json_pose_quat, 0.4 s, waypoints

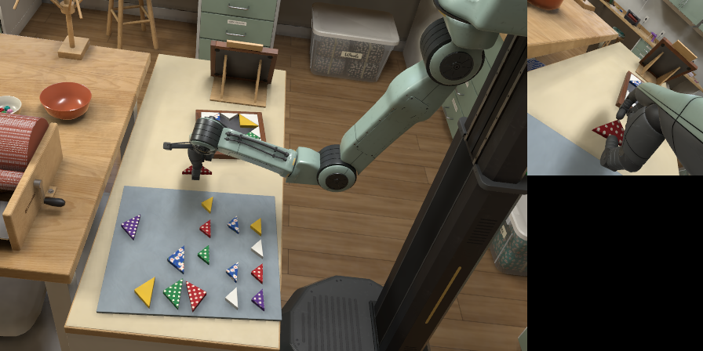R 616 -130 56, 1 1 -100, 9 -100 -1, 22, tips 23 27 129, 22 84 130, 8 53 81, -13 51 72. Base. Camera 514 1056 1169, -6 -73 -68, -99 -4 13
{"arm": {"position": [0.616, -0.130, 0.056], "rotation": [0.006, -0.999, -0.043, -0.003], "gripper": 0.022, "thumb": [0.023, 0.027, 0.129], "index": [0.022, 0.084, 0.130], "middle": [0.008, 0.053, 0.081], "ring": [-0.013, 0.051, 0.072]}, "base": [0.000, 0.000, 0.000]}

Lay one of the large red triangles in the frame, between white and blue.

{"arm": {"position": [0.587, -0.246, 0.054], "rotation": [0.001, -0.974, 0.226, 0.002], "gripper": 0.018, "thumb": [0.022, 0.029, 0.128], "index": [0.023, 0.082, 0.129], "ring": [-0.013, 0.051, 0.071]}}
